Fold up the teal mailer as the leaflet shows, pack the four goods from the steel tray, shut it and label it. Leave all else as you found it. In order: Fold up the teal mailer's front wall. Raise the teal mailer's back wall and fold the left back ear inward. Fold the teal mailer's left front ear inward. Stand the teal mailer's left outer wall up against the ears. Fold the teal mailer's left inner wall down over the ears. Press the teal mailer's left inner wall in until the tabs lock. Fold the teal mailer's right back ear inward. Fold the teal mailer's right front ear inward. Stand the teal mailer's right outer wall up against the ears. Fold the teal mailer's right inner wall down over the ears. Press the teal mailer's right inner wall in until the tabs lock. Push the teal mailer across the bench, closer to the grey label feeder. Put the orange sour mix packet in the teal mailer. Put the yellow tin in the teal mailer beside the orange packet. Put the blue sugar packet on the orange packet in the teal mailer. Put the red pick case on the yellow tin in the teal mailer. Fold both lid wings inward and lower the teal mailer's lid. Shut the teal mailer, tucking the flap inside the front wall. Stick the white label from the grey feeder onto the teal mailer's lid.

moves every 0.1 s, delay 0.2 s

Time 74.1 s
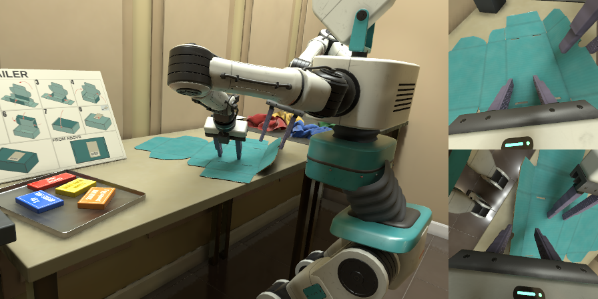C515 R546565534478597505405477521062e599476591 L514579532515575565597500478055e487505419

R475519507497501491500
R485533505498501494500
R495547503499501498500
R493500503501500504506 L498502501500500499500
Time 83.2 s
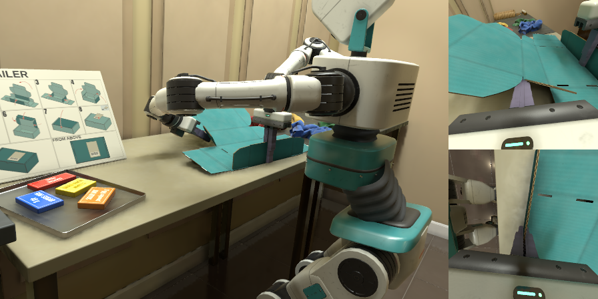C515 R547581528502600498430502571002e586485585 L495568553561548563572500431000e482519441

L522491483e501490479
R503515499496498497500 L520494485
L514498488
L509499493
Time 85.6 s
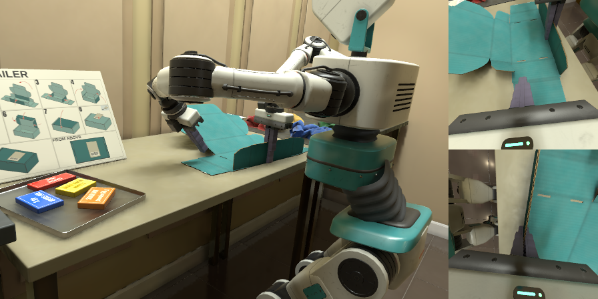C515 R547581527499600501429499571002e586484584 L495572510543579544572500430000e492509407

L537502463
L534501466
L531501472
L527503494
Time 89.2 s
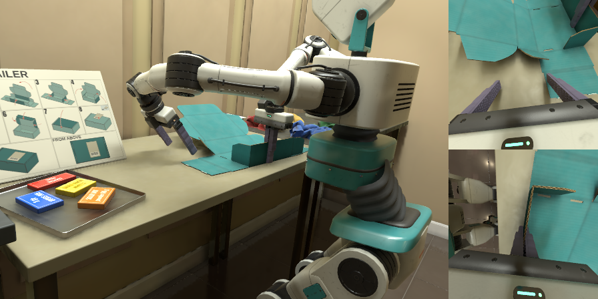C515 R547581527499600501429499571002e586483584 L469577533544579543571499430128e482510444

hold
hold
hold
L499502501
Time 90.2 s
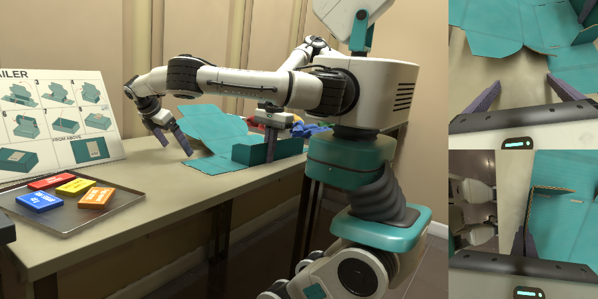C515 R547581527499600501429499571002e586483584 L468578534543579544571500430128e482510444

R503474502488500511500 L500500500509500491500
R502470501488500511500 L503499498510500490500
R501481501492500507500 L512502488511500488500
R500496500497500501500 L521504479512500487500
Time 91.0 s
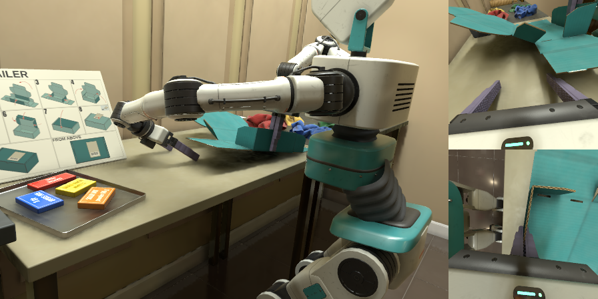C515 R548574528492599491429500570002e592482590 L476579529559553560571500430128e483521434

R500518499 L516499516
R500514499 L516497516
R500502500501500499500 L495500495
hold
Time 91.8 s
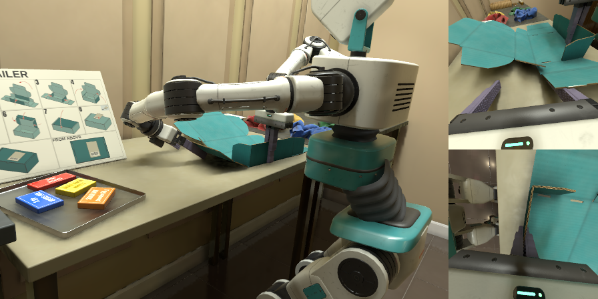C515 R547581527500600500429500571002e586484585 L481578534559553560571500430128e483521435

R501507499 L507500507500500500500
R501513499499499499500 L514497514
R501514499499499499500 L515492515
L511486512
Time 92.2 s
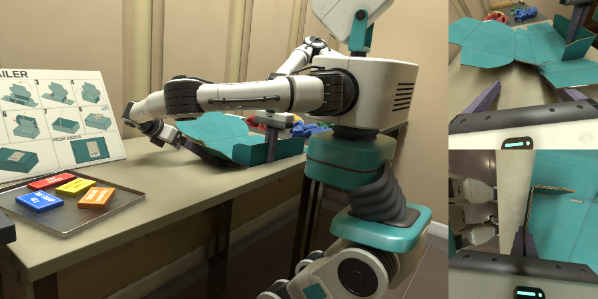C515 R547581527500600500429499571002e586484585 L483578536560553560571500430128e483521436

L509481510
L508478507500500499500
L511474498e500486490
L517468490e501482479
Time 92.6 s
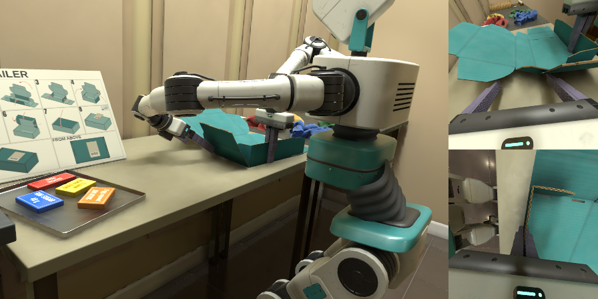C515 R547581527500600501429499571002e586484584 L487573540559554560571501429128e483519436

L521468485
L524471483
L528473482
L530477483
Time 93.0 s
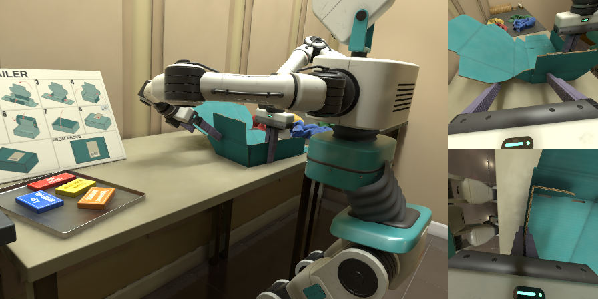C515 R547581528499600501430498571002e586484584 L494560535559554560572500430128e485512425

L533484483
L535490486
L531499498
L526507512
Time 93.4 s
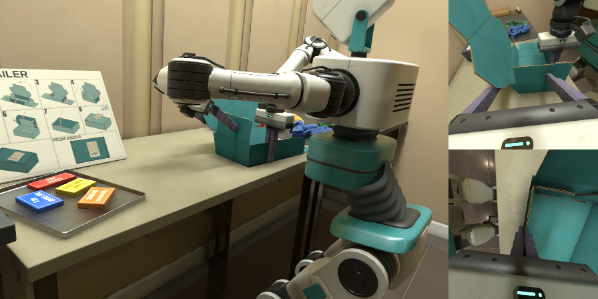C515 R547581528499600501430499571002e586484585 L507551528559554561572500430128e489510414

L521515516
L516520514e495500514
L512527509e496503511
L508531506501501499500
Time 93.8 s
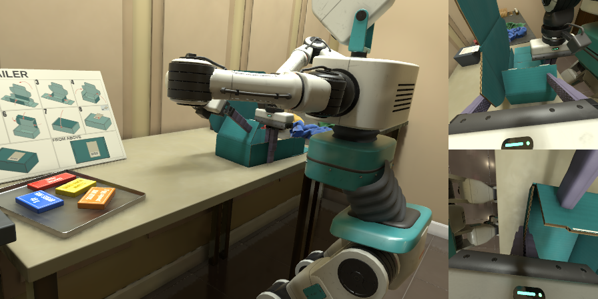C515 R547581528500600500430500571002e586484585 L517554532559553561571500430128e487510418

L504530501506501493500
L500526498510501488500
L498519497508500491500
hold
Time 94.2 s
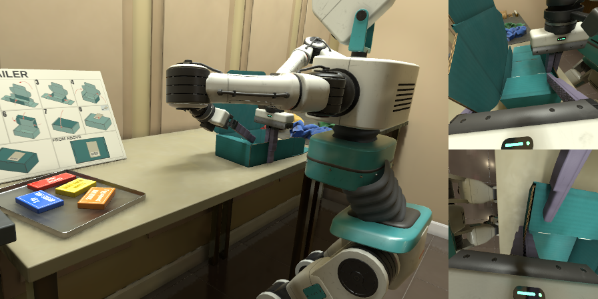C515 R547581528500600501430499571002e586484585 L520564535563544564571501429128e487518419

L498515497500500501500
hold
R501512499499498499522 L498514497
R501506499
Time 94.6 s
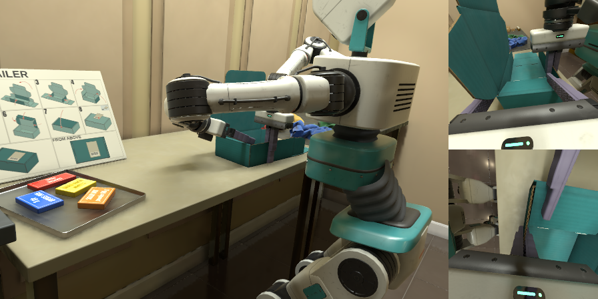C515 R547581528500600501430499571002e586484584 L520564535566536566571498430128e487520419

R501500499
R501498499
R500494500
R500478502
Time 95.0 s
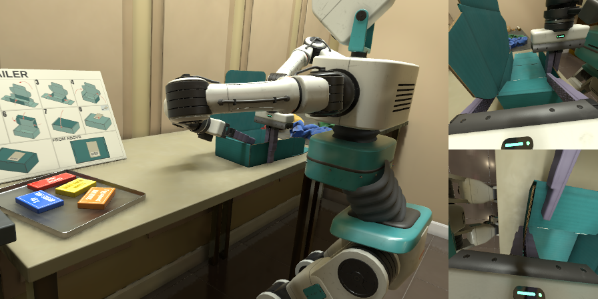C515 R548581527500600500429500571023e586484585 L520564535566536566571497430128e487520419

R499462503498500502500
R495464500489501511500
R489475493482501518500
R481485484484501516500e524507521
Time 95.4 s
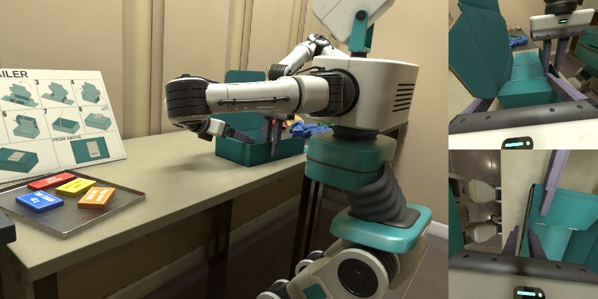C515 R547569528496600496429500570024e595480590 L520564535566536566571497430128e487520419

R474494478490501510500e498505502
R479507485495500505500e489507497
R489519496
R493523500
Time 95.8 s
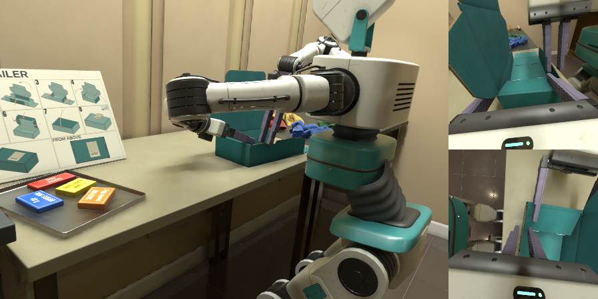C515 R539564521477594476430500571024e598483595 L520564535566536566571497430128e487520419

R493523499
R491524497
R490524495
R493525496
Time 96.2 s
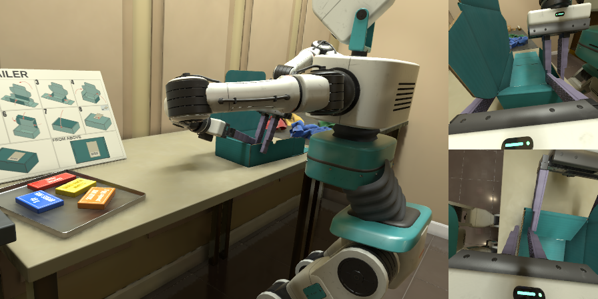C515 R536573519476594475429500571024e594488594 L520564535565537566572497431128e487519419

R496527499 L498510497
R498518500 L496500496
L493489494501503504500
L486482488496505509500
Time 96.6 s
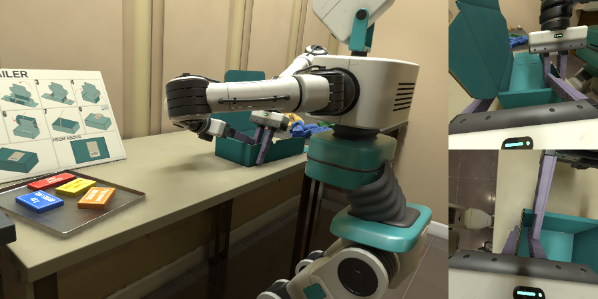C515 R534580518475594476430500571024e591491593 L520564535565537566572497431128e487519419

R502513500 L481484483491507514500
L480494484493508510500
L482505487497509504500
L490514493499507501500
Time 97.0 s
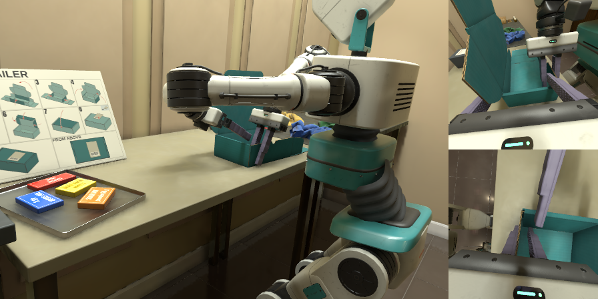C515 R534580518474594476430499571024e590491592 L514558529564551558567500426128e487513418

R502511500 L499518500500504500500
R500503498 L504514504
R497494496 L505506506
R493493493 L506501505
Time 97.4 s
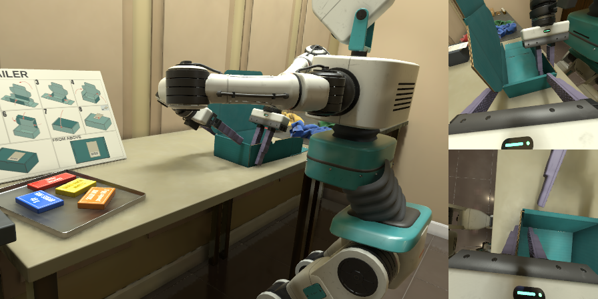C515 R534580518474594476430499571024e590491592 L511563527567553552561500420128e486515421

R489495490 L507501505
R486498487 L509501506
R484500486e488500489 L511501508
R487500489e492501493
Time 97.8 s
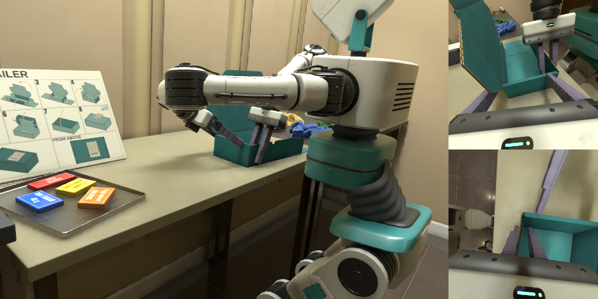C515 R532579516477595478430500572024e587490589 L511564528568554550560500420128e485515423

L508501506
R496499498 L504500502
R499501501 L501498498
R500506502 L500491497501495499500
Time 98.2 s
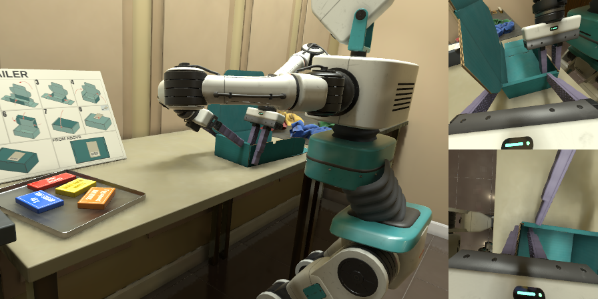C515 R530579514478595477430501572024e586490588 L512564529568554549559500419128e485515424

R501511501 L500483500501494499500e503491486
R500509501 L505485504500493500500
L508494508500494500500
L508505507500497500500
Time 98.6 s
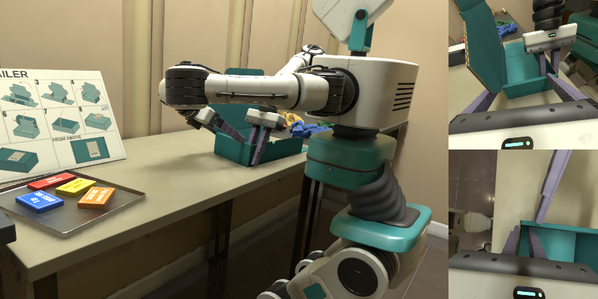C515 R530580514475594476430500571024e586491589 L513559528565553554564500423128e486512419

L506512504
L503515501
L501515500500501499500
L500518499
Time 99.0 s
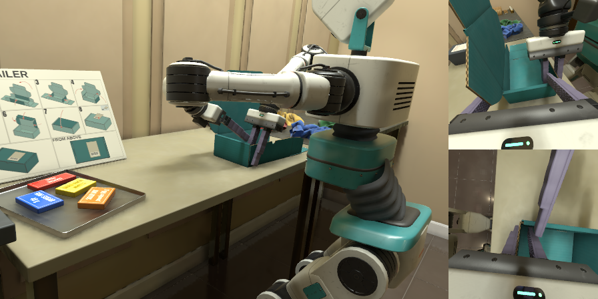C515 R530580514475594476430500571024e587491589 L515561531562553557568500426128e486513419

L500521499
L500521499
hold
hold
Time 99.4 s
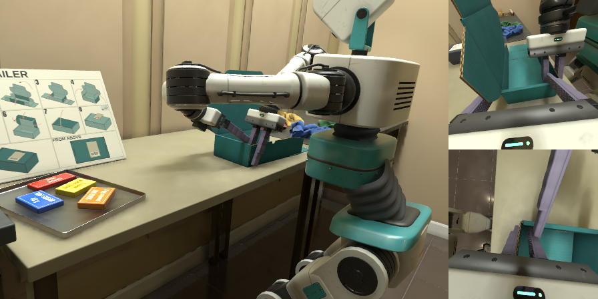C515 R530580514475594476430499571024e586491589 L515562531565551557568497426128e486514420

hold
R506500498 L496503503
R512492497 L492490505
R513482500 L485487499
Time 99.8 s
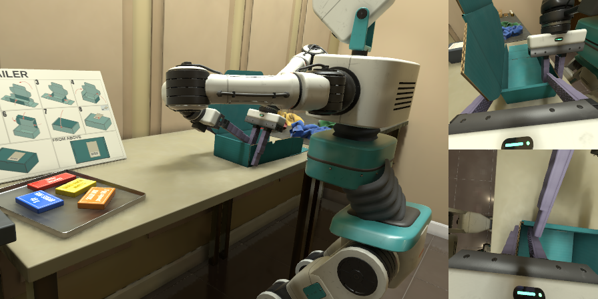C515 R530580514475594476430499571024e587491589 L515562531565551556567495426128e486514421

R511473506 L481493487
R512464511 L471503475
R516458517500500500476 L468508467501500501460
R519464527498500502500 L485506462500500500460
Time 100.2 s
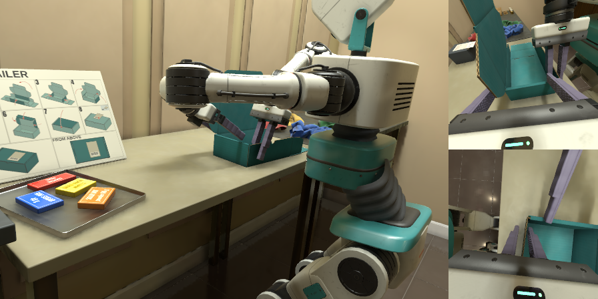C515 R535573515476594476430500571024e591487591 L510559529563553557567499426128e486513419

R520476537496500504500 L507502462499500501460
R521487544494500505500 L527496477494499507460
R523495546493499506500e570524526 L540491493489499512460
R526500547494499506500 L545490506485500516460e495482511
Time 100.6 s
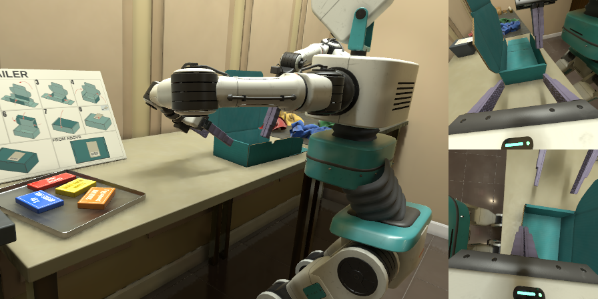C515 R543557529471591472430500571000e617486605 L505561512561555557568500426088e494513404

R527501545494499506500 L544490513483499518460e485473533
R528502544494499506500 L543494518483499518461e481465553
R529503545494500507500 L542500521483498518500
R529503545494500507500 L540504523483498518500
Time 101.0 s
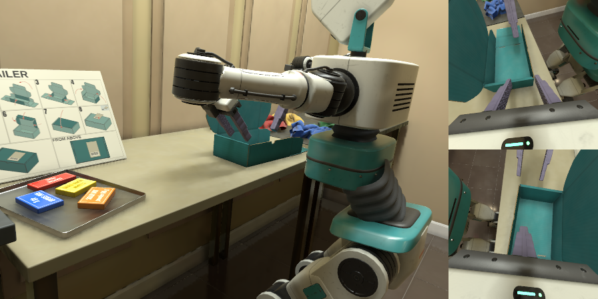C515 R554557550463585462429501570000e649499611 L525556516544580541569500427043e488502416

R528503543494499506500 L539505524483498518500e504463598
R522502535495499505500 L539506524484498518500e516476602
R515501525497500503500 L538506523485499516500e530481596
R508501513499500501500 L532505519487499513500
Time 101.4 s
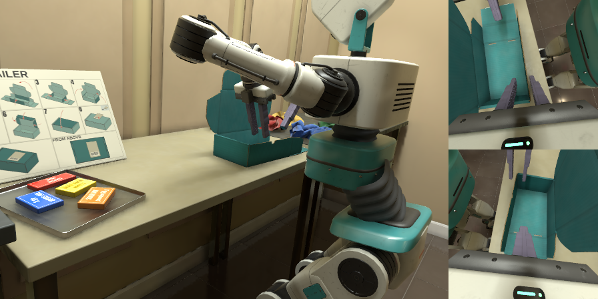C515 R566558569455576453428501570000e672509606 L542558526519597518571499429036e488486458

R503501504 L524503514491499510500
L513502507496500506500
L505501502499500502500
hold
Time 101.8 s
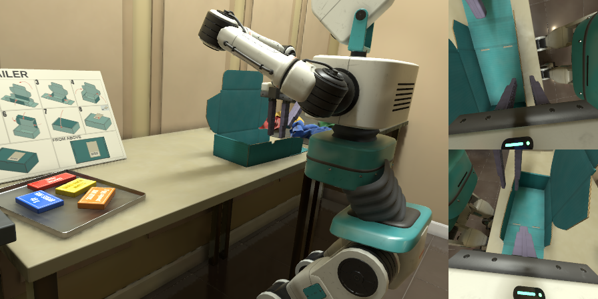C515 R569558574454574451428501570000e675510604 L554559534500600500572500430036e501480483

L500500500
hold
hold
hold
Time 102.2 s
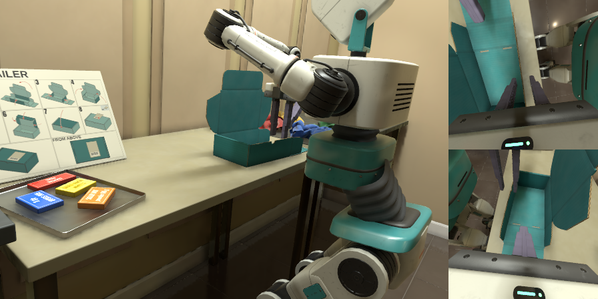C515 R569558574454575452428501570000e675510604 L554560534499600500572500430036e501480483

R500500499 L501499499
hold
hold
hold
L496512502500501500500
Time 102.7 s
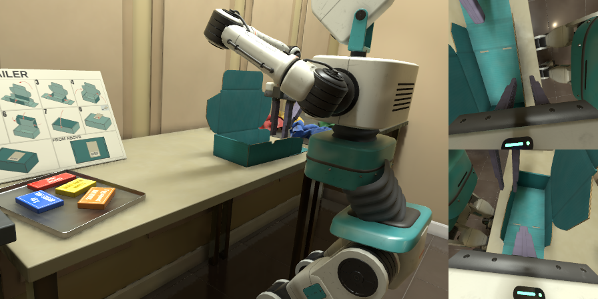C515 R569558574454575452428501570000e675510604 L555559534500600500572500430036e501480483

L493525504500502500486
L494533503
L498536502
L499535500
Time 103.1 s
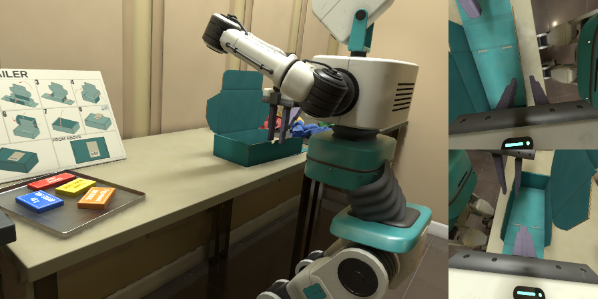C515 R569558574454575452428501570000e675510604 L553568535500600500570500429022e500485485

L499530500
L500519500
L501509500
L500503500
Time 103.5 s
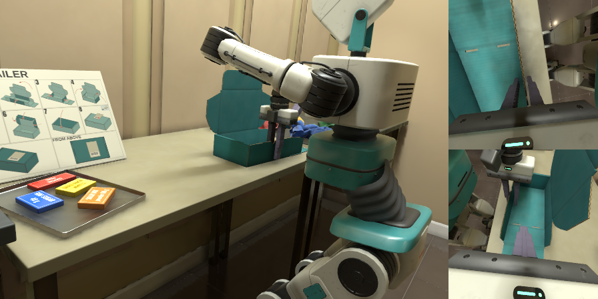C515 R569558574454575452428501570000e675510604 L552581535500600500570500429022e499491488

hold
hold
L500502500500500499478
hold
hold
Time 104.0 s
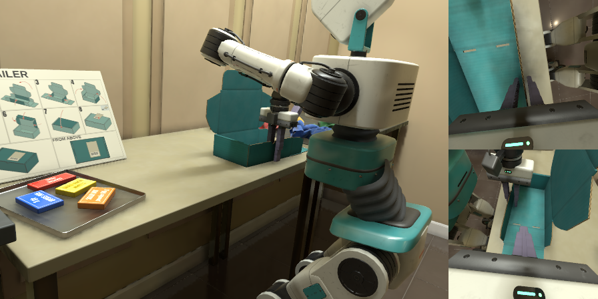C515 R569558574454575452428501570000e675510604 L552581535500600500570500429022e499491487

hold
L501502499499500500500
hold
hold
